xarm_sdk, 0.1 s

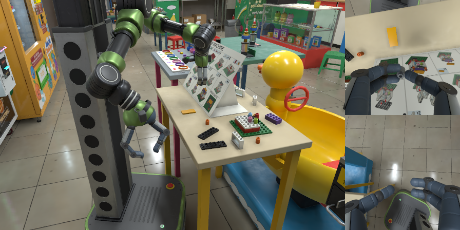R 189 -381 120, 25 -34 -91, -86 -51 -4, 30, tips 0 -24 130, 12 23 131, -12 23 131. L 312 170 125, 0 0 -100, -16 99 0, 6, tips 0 12 129, 12 -11 131, -12 -12 130. Base. Camera 345 -939 542, -14 88 -46, 99 14 -3
right.set_servo_cartesian([188.7, -381.3, 119.7, -177.5, -24.9, -60.4])
right.set_gripper_position(199)
right.move_thumb(0.0, -23.6, 129.8)
right.move_index(11.5, 23.2, 130.9)
right.move_middle(-11.5, 22.9, 130.9)
left.set_servo_cartesian([312.0, 170.0, 125.0, 179.9, -0.1, -171.0])
left.set_gripper_position(43)
left.move_thumb(0.0, 12.0, 129.0)
left.move_index(11.5, -11.3, 130.5)
left.move_middle(-11.5, -11.9, 130.3)
base.move(0.0, 0.0, 0.0)

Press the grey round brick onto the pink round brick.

right.set_servo_cartesian([188.4, -381.4, 119.7, -177.6, -24.9, -60.4])
right.set_gripper_position(203)
right.move_thumb(0.0, -23.7, 129.8)
right.move_index(11.5, 23.3, 130.9)
right.move_middle(-11.5, 23.3, 131.3)
left.set_servo_cartesian([311.7, 170.0, 125.1, 179.8, 0.0, -171.0])
left.set_gripper_position(0)
left.move_thumb(0.0, 9.3, 127.9)
left.move_index(11.5, -9.3, 129.2)
left.move_middle(-11.5, -10.7, 129.3)
base.move(1.9, -0.8, -7.2)
